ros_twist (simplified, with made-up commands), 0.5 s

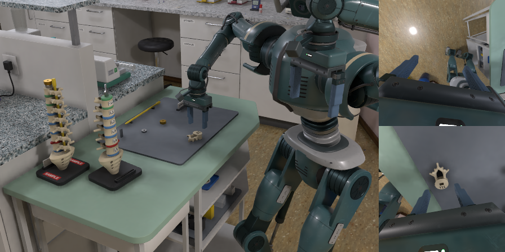R 212 -407 874, 0 0 -100, 39 -92 0, 60. L 323 334 1261, 0 0 -100, 0 -100 0, 110. Base. Camera 954 999 1639, -40 -80 -44, -89 46 -2

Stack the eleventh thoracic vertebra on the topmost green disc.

right_twist: {linear: {x: 0.002, y: 0.000, z: -0.074}, angular: {x: 0.00, y: 0.00, z: -0.02}}
right_gripper: {position: 0.052}
left_twist: {linear: {x: 0.000, y: 0.000, z: 0.000}, angular: {x: 0.00, y: 0.00, z: 0.00}}
left_gripper: {position: 0.110}
cmd_vel: {linear: {x: 0.000, y: 0.000}, angular: {z: 0.000}}
